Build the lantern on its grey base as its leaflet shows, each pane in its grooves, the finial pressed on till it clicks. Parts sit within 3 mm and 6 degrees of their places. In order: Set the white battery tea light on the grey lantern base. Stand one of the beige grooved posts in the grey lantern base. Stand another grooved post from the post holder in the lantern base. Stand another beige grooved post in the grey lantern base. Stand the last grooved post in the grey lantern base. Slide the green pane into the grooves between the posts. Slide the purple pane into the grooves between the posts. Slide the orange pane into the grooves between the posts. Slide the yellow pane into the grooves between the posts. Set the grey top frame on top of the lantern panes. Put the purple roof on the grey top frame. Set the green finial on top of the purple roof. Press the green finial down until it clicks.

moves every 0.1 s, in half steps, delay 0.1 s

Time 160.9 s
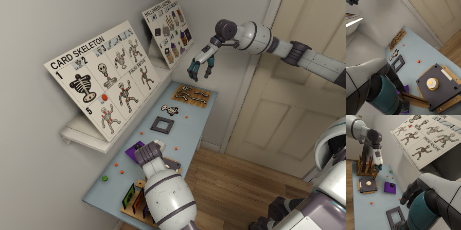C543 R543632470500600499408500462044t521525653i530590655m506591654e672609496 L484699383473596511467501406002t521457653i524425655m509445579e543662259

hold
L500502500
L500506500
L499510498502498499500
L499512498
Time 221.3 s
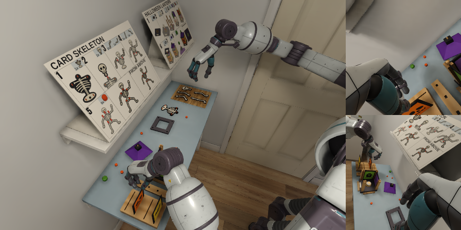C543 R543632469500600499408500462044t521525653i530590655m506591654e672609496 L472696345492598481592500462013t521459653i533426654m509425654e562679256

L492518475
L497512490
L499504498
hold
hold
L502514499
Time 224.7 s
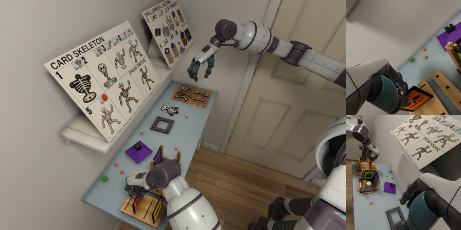C543 R543632469500600499408500462044t521525653i530590655m506591654e672609496 L472702342492598481593500462000t521450653i534432654m509433654e566680254

L528440530
L540432543
L548426553
L553424557
L558428561
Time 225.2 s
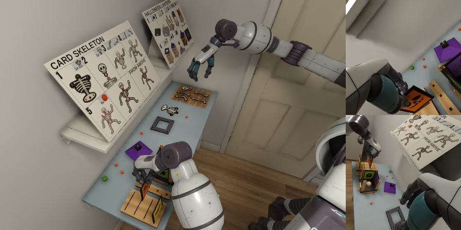C543 R543632470500600499408500462044t521525653i530590655m506591654e672609496 L482684353491598481593501462000t521450653i534432654m509433654e557678260

L562436563500500500500
L566444565501500502500
L569452571502500503500
L571466574
L572480576
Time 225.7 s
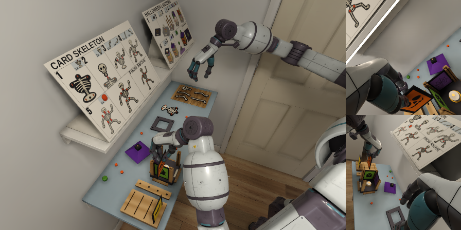C543 R543632469500600499408500462044t521525653i530590655m506591654e672609496 L500670371489598482592504462000t521450653i534432654m509433654e548678275

L565490573500500500500e478510572
L555496563e467486546
L538506543e473480521
L522514521e490496511
L510510508i497512496
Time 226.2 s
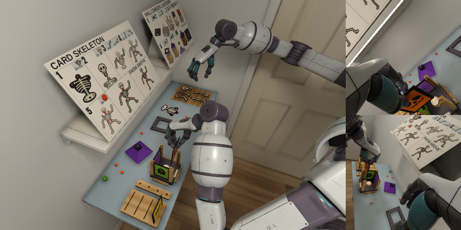C543 R543632470500600499408500462044t521525653i530590655m506591654e672609496 L513670385488598481592504462000t521450653i534432654m509433654e542677286

L502504503
L498498501502502499500
hold
hold
L499506498501502497500
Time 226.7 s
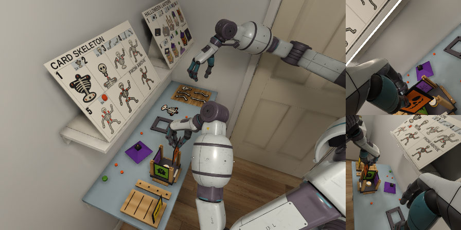C543 R543632470500600499408500462044t521525653i530590655m506591654e672609496 L513671386488598482592504461000t521450653i533432655m509433654e542677286

L497514499501504495500
L496516498501504495500
L496514498
hold
L500504500
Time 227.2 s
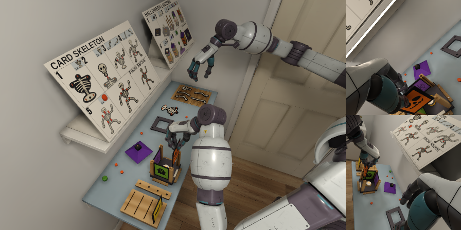C543 R543632470500600499408500462044t521525653i530590655m506591654e672609496 L513674385491598483591501459000t521450653i533432655m509433654e544678284

hold
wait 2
L499502503500502500500
L499506503
L500508500
L500508500
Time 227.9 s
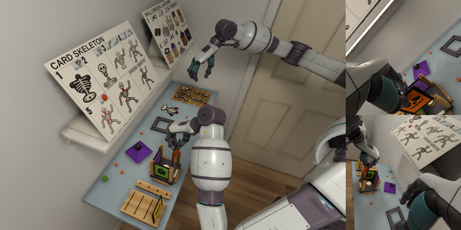C543 R543632470500600499408500462044t521525653i530590655m506591654e672609496 L512675386491598483591501458000t521450653i533432655m509433654e544678284

L500508500
L500508500
Lt501479492i498512495
hold
hold
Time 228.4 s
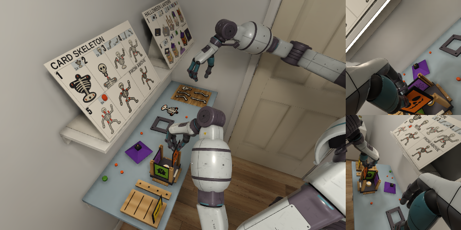C543 R543632470500600499408500462044t521525653i530590655m506591654e672609496 L512676386491598483591501458000t521450653i533433655m509433654e545679283

L500518500
L500536500
L500550500
L500554500
L500558500
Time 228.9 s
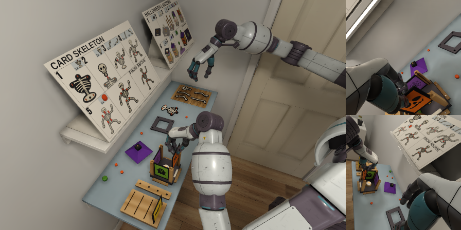C543 R543632470500600499408500462044t521525653i530590655m506591654e672609496 L512686386491598483591501458000t521450653i533433655m509433654e549681280

L502560499
L502558499e520506476
L500556500
L499546498
L500536500
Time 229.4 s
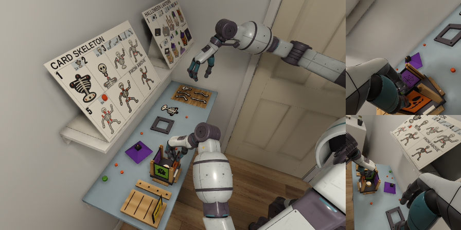C543 R543632469500600499408500462044t521525653i530590655m506591654e672609496 L513702385491598483591501459000t521450653i533433655m509433654e554684275

L500524500
L500516500
L500508500
hold
hold
Lt501484494i499509496m500508496
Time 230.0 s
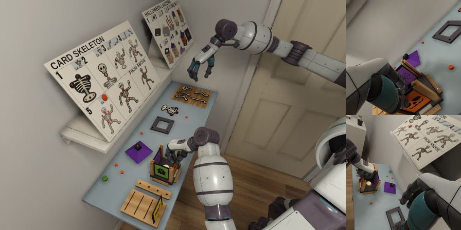C543 R543632470500600499408500462044t521525653i530590655m506591654e672609496 L512705386491598483591501459000t521451653i533433654m509433654e556685274

Lt500495498i500503499m500503499
Lt500501500i499500500m499500500
Li499499500m499499500
Lm500499500
Lt500500499i500499500m500499500
Lt500502500i500497500m500497500
Lt500506500i500493500m500493500
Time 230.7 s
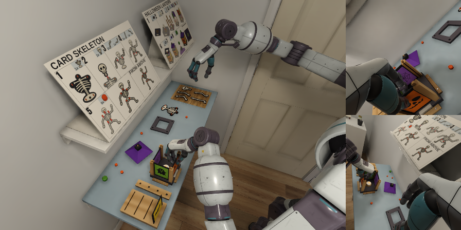C543 R543632470500600499408500462044t521525653i530590655m506591654e672609496 L512705386491598483591501459004t521454653i533429655m508430654e556685274

Li501495500m500494500
Lt501504500m501497500
L500498500
L500484500
L499466498
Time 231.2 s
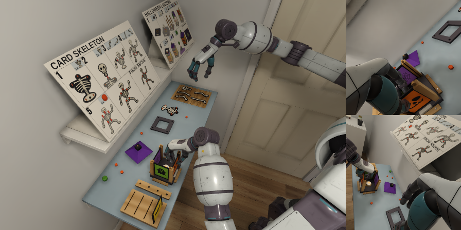C543 R543632470500600499408500462044t521525653i530590655m506591654e672609496 L513702386491598483591501458013t521459653i534425655m509425655e556684274

L495452484
L489448467
L480460440
L473476418497498499500
L469490407
